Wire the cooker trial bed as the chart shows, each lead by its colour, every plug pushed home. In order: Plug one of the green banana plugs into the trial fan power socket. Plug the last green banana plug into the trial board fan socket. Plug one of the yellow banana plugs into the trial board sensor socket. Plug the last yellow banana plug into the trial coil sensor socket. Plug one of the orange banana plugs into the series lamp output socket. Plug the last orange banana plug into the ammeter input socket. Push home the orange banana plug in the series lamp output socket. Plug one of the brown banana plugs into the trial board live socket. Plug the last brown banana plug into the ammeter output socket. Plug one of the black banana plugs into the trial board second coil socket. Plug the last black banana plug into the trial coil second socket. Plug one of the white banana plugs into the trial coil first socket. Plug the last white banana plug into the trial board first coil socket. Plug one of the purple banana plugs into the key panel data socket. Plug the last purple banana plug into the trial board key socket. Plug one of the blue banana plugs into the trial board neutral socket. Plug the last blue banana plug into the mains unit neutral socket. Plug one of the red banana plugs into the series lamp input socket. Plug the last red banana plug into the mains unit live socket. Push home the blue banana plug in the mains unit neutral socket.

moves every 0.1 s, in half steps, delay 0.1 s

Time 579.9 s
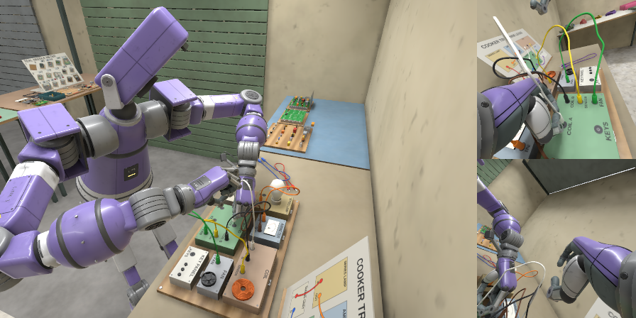C531 R497605389557570543556429542013t518527607i517567608m506543574r490540566e389603334 L498655420475596491482504598000t517464606i520448609m507455563r490457556e511592521

L500506500
L500506500
L500506500
hold
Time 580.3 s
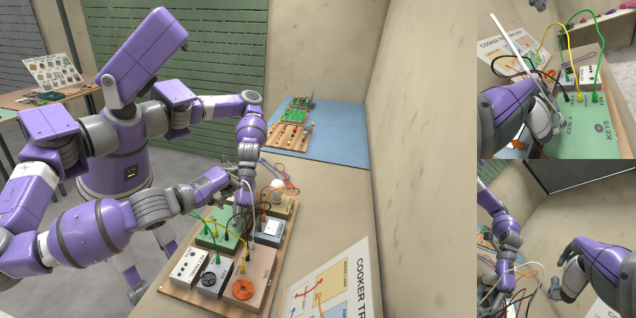C531 R497605389557570543556429542013t518527607i517567608m506543574r490540566e389603334 L498656420475597491482504598000t517464606i520448609m507455563r490457556e511593521

L500502500
hold
hold
L500508500
L500516500
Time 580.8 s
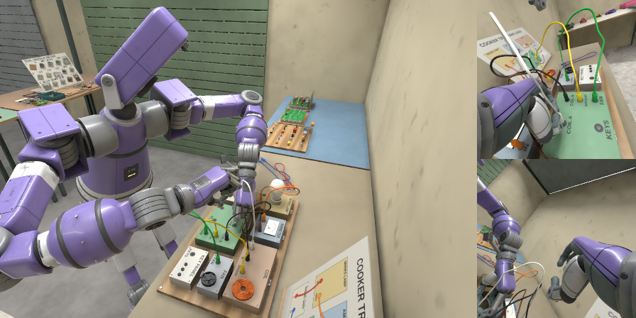C531 R497605389557570543556429542013t518527607i517567608m506543574r490540566e389603334 L498656420475597491482504598000t517464606i520448609m507455563r490457556e511593521

L498520502
L498522504
L498524504
L497528506
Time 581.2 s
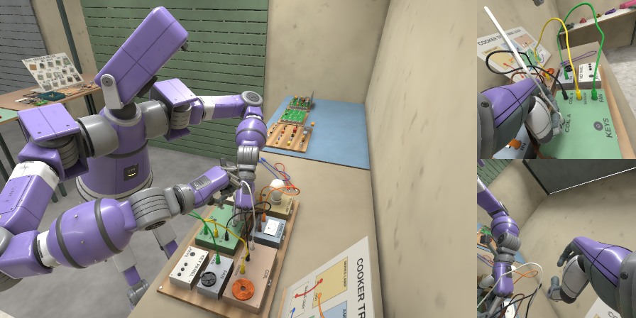C531 R497605389557570543556429542013t518527607i517567608m506543574r490540566e389603334 L498659420476597491482505598000t517464606i520448608m507455563r490457556e511593520

L497530506
L495534507
hold
L497532508
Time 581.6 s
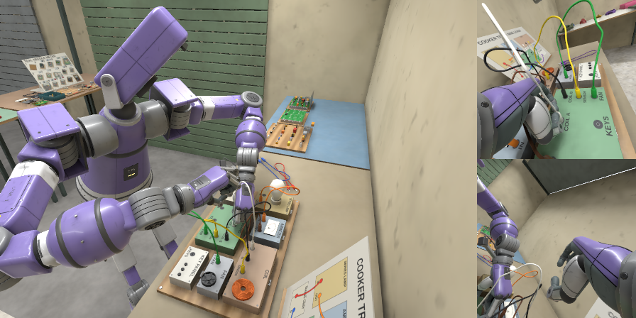C531 R497605389557570543556429542013t518527607i517567608m506543574r490540566e389603334 L498660420476597490482506598000t517464604i520446606m507455563r490457556e511594520

hold
L497530506
L498518504
L500506502
L500498502
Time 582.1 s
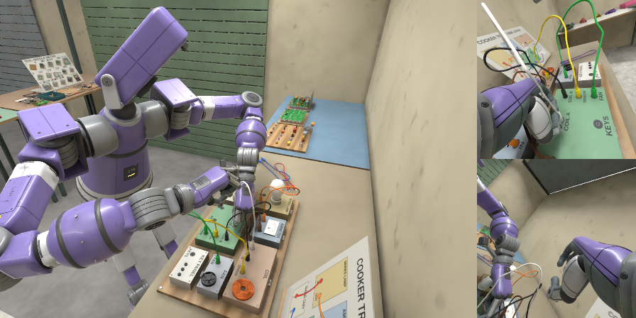C531 R497605389557570543556429542013t518527607i517567608m506543574r490540566e389603334 L498660420476597491482505598000t517464604i520446607m507455563r490457556e511594520

L500492500
hold
L500494500
L500496500
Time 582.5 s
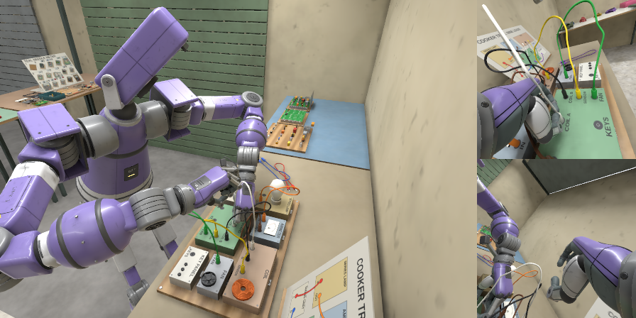C531 R497605389557570543556429542013t518527607i517567608m506543574r490540566e389603334 L498659420475597492482504598000t517464606i520447609m507455563r490457556e511594520

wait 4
L500496500
hold
R500500500
hold
hold
R487494490501504508500 L500500500t502491495i501510493m500500501r500500501
R472488479502508514500 L500504500t501499500i500501496m500501505r500501504
R459482469502512520500 Lt501506500i499489498m500502508r500501505
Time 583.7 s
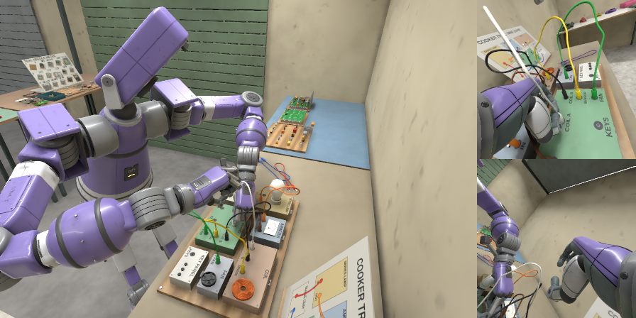C531 R495604387555572542560431541013t518527607i517567608m506543574r490540566e385599333 L498659420475597491482504598000t517463606i519448609m507455563r490458556e511594520

R452478462503514525500e443434488 L502500500t500510500i498486499m500500506r500503507
R445474455505516529500e436434493 L512486503t500511501i497486501m500500506r500502507e500486504
R439472453505518531500 L524472505t500506500i498493500m500500504r500501505
R435472450505518531500 L522460504t500501500i499498500
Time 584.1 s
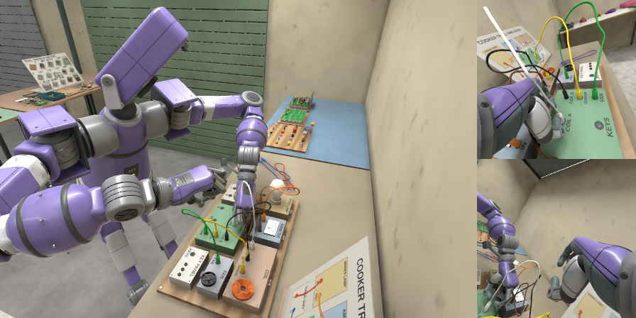C531 R484599378545580539576443531013t518527607i517567608m506543574r490540566e372586332 L500657421475597491482504598014t517473607i517433608m507456572r490461565e511591521

R435474450505518531500 L513454506
R435470448504518533500 L511442509i500501500
R434470446502518532500 L511432511
R434470446503518530500 L514422520
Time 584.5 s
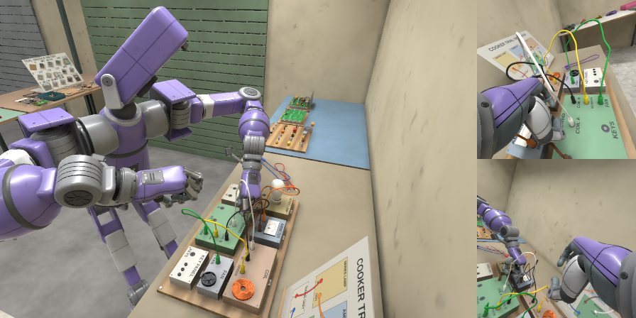C531 R471594369533587537589459519013t518527607i517567608m506543574r490540566e363581333 L503648422475597491482504598014t517473606i517433608m507457574r490460566e509589523

R434470444505518531500e462474512 L515414526e488488515
R436472446505518531500e471474511 L513410526500500500500e481484524
R439472449503516528500e479480510 L511406523
R445474454503514527500 L508400517
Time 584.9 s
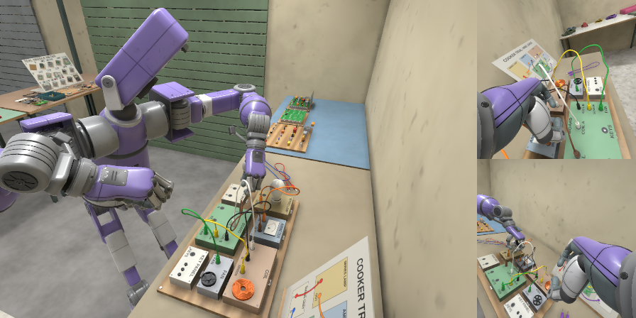C531 R455588357517592536598480504013t518527607i517567608m506543574r490540566e354576336 L506630427476597491482504598013t517473606i517433608m507457574r490460566e505586529

R454482461503512525500 L503402508
R465484468502510518500 L503406492502504504500
R475488475500508514500 L506406479503506510500
R487494486 L510414463503508512500
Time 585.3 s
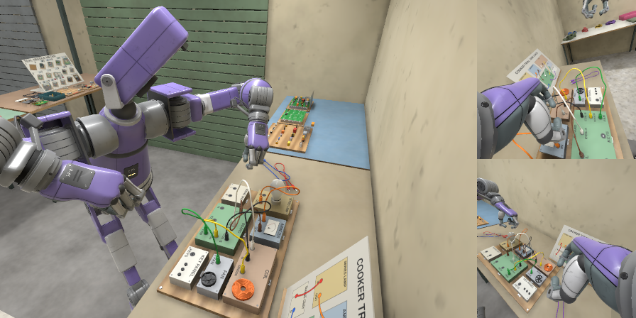C531 R444584348505593537600497494013t518527607i517567608m506543574r490540566e352574337 L507608428475596492483504598013t517473606i517433608m507457574r490460566e506583527

L511420455503508512500
R500500500500500500500e502500500 L509432457501508510500e536474434
Re500500500 L506442460501506508500
L506456468501504506500
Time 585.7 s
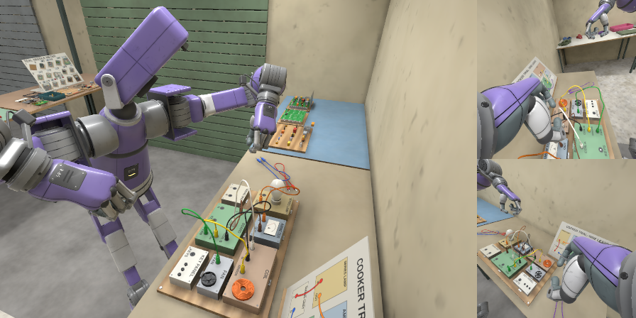C531 R442583347503593537600500492013t518527607i517567608m506543574r490540566e352573337 L508590420466594495489501599013t517473606i517433608m507457574r490460566e515579513

L505468474
L504482486500500502500
hold
L500500500
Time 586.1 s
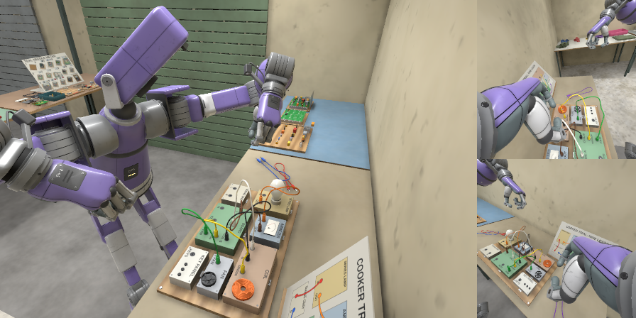C531 R442583347503593537600500492013t518527607i517567608m506543574r490540566e352573337 L509583415463593496490500600013t517473606i517433608m507457574r490460566e518576504

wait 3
L500502500
hold
L502502500
hold
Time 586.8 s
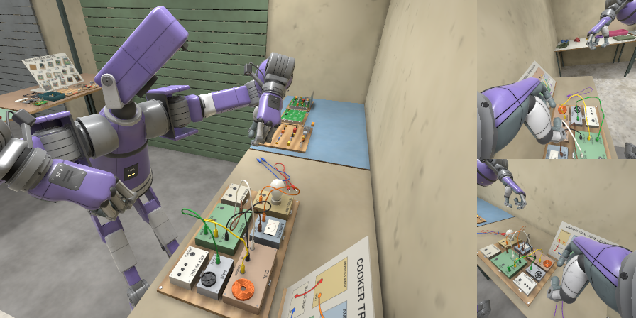C531 R442583347503593537600500492013t518527607i517567608m506543574r490540566e352573337 L509583415463593496490500600013t517473606i517433608m507457574r490460566e518576505

hold
hold
B499499504
B496496515
B492491531
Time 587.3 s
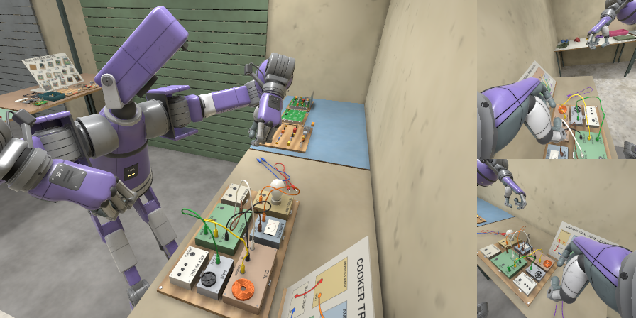C531 R443583347503593537600500493013t518527607i517567608m506543574r490540566e352573337 L510583415463593496490500599013t517473606i517433608m507457574r490460566e518576505

L496498501 B488486546
B485482557
B483479565
B482478570
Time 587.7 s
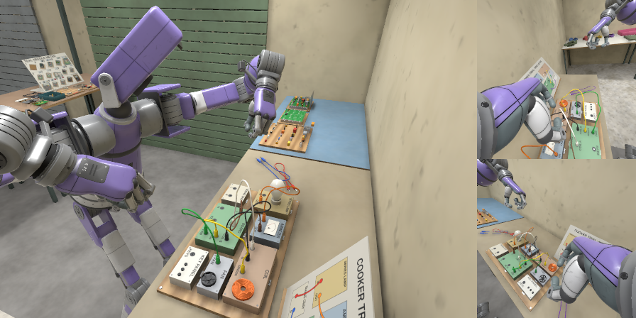C531 R450583354497593537600500508013t518527607i517567608m506543574r490540566e364573329 L506583431464593490475500597013t517473606i517433608m507457574r490460566e497576524

B483479568
B485481561
B487483554
B489487542
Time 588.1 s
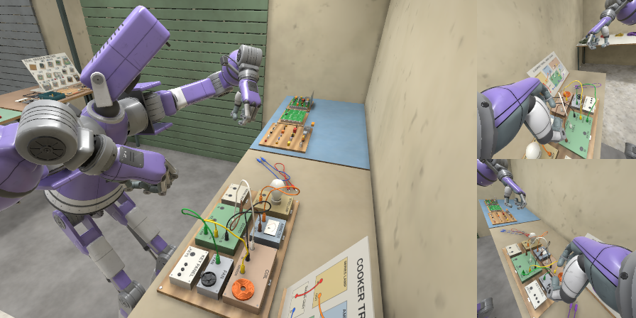C531 R457583363491593536597500525013t518527607i517567608m506543574r490540566e375573324 L498583449466593484458500591013t517473606i517433608m507457574r490460566e477576537

B493492526
B497497512
hold
hold
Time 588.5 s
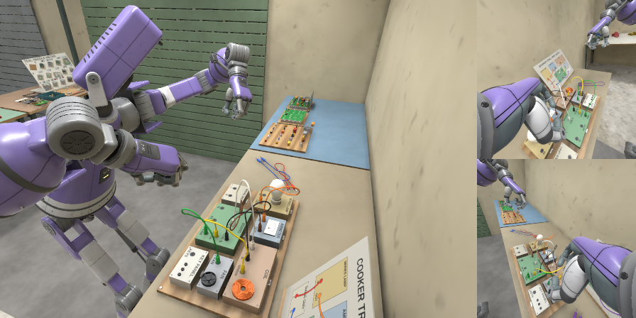C531 R460583368487593535594500534013t518527607i517567608m506543574r490540566e382573322 L493583458468593481450500587013t517473606i517433608m507457574r490460566e465576543

hold
hold
E498500
E485500
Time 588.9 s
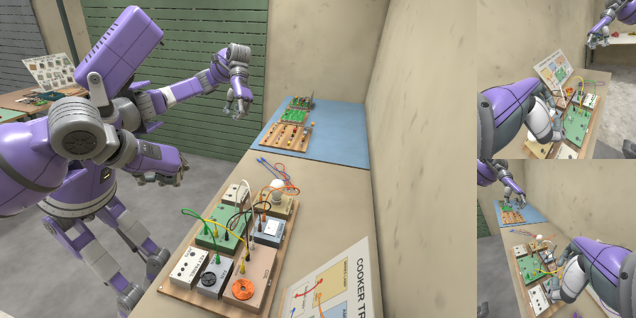C531 R460583368487593535594500534013t518527607i517567608m506543574r490540566e382573322 L494583457468593481450500587013t517473606i517433608m507457574r490460566e465576543

E461500
E430500
E399500
E373500
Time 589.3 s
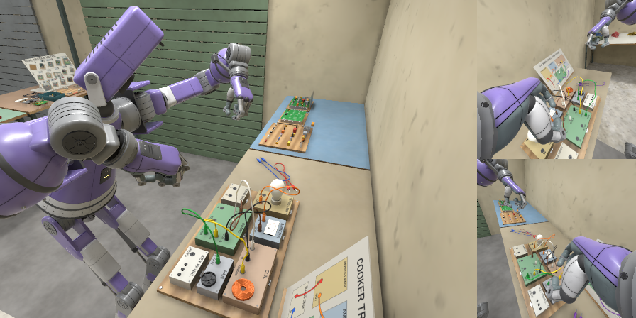C531 R460583368487593535594500534013t518527607i517567608m506543574r490540566e382573322 L494583458468593481450500587013t517473606i517433608m507457574r490460566e465576543

E355500
E345500
E344500
E353500
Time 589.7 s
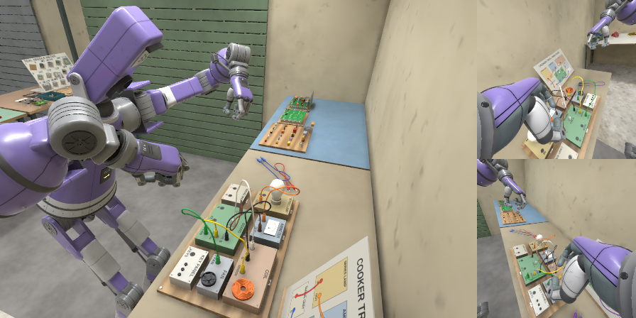C531 R461583368487593535594500534013t518527607i517567608m506543574r490540566e382573322 L494583457468593481450500587013t517473606i517433608m507457574r490460566e465576543

E371500
E397500
E430500
hold
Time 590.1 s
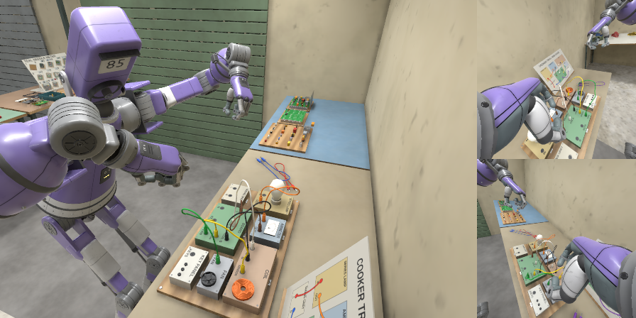C531 R460583368487593535594500534013t518527607i517567608m506543574r490540566e382573322 L494583457468593481450500587013t517473606i517433608m507457574r490460566e465576543

hold
hold
hold
hold
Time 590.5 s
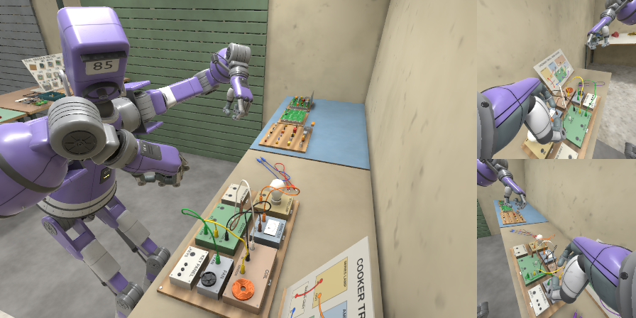C531 R460583368487593535594500534013t518527607i517567608m506543574r490540566e382573322 L494583458468593481450500587013t517473606i517433608m507457574r490460566e465576543

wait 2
R499514494497492498500t500505500i501495500 L496512479500502500500
R498528486495484493500t500503499i500497499 L492524458500504500500
R497538478495480491500t500502500i500498500 L492532443500506500500
R495546473495476491500t500499499i500499499 L491536431500506500500
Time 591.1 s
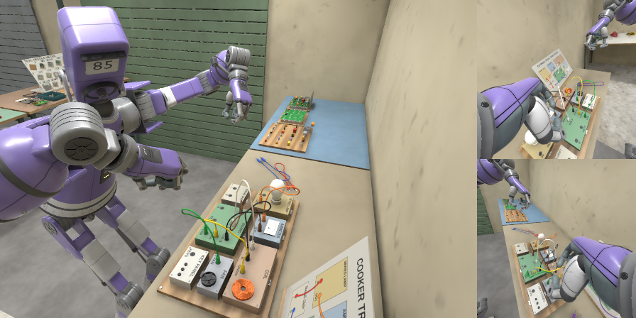C531 R460586367488594533592498539009t518530606i518564608m506543574r490540566e381575322 L493586453467593482452500588013t517473606i517433608m507457574r490460566e467576541

R494558469493472489500t500503499i501495499m500500498r500500499 L486542420500508500500
R493566467491470488500t500502500i500498500m500501500r500500501 L486546415500508500500e534502453
R494570465490468487500t500502500i500498500r500500499 L485548412500508500500
R494572462490466487500t500500501i500501501m500500501r500500501 L485548412498510499500
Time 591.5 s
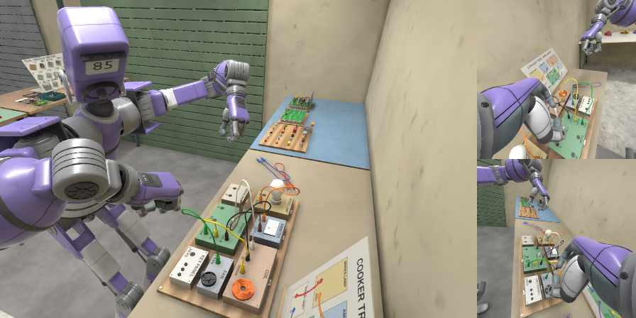C531 R459598360489596526582494557005t518532606i518561607m507543573r490540565e378579321 L490594437466593484457499590013t517473606i517433608m507457574r490460566e474577532

R493574461490468487500t500501499i500498499r500500499 L486546415498510499500
R493576461490468487500t500500501i500500501r500500501 L488544419500508500500
R493576461490468487500 L489540427500506500500
R491578463490468487500t500500501i500501501 L490534439498506499500
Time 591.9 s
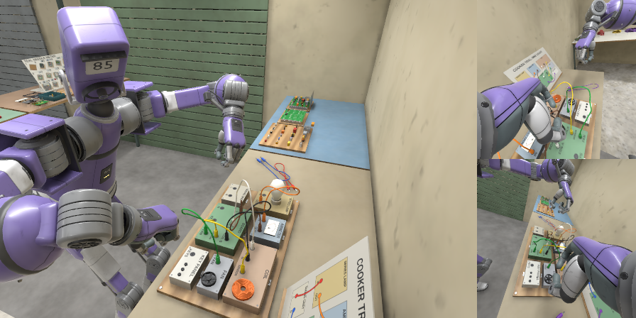C531 R457616350494599515562492578005t517532606i518561608m507543574r490540566e376585321 L486606416465593487464499593013t517473606i517433608m507457574r490460566e483581515

R493578464490468487500e500510500 L492526453e513504461
R492578465490468487500 L494520465500502500500e509502469
R493574467490468487500 L496508482e504498485
R492578468490466487500 L498504493
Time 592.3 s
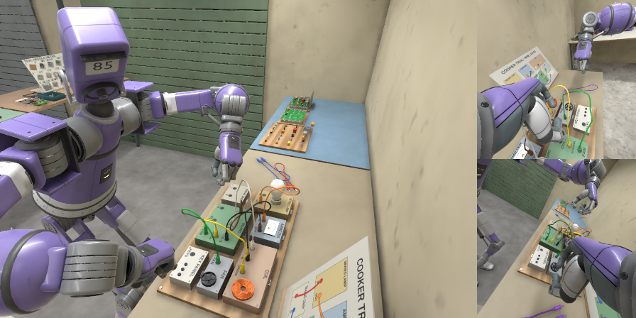C531 R456633342501600508541493591005t517532607i518562608m507543574r490540566e377588321 L485611407465593488467499594013t517473606i517433608m507457574r490460566e485582508

R492574471490468487500 L500500500
R493574474490468487500
R493570477490468487500
R493570479490470490500
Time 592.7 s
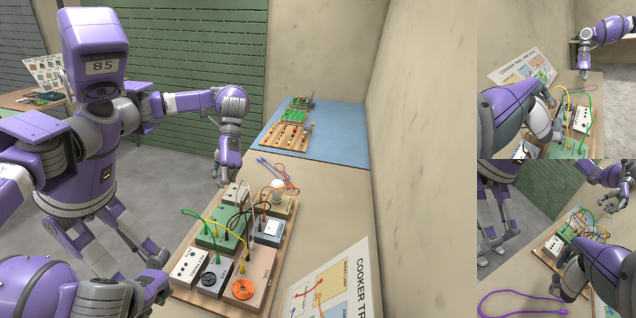C531 R454649336509600502517496599005t517532607i518562608m507543574r490540566e379592321 L485611407465593488466500594013t517473606i517433608m507457574r490460566e485581508

R497568488493480492500
R499566494495490496500
R500556497498496499500
R500544500
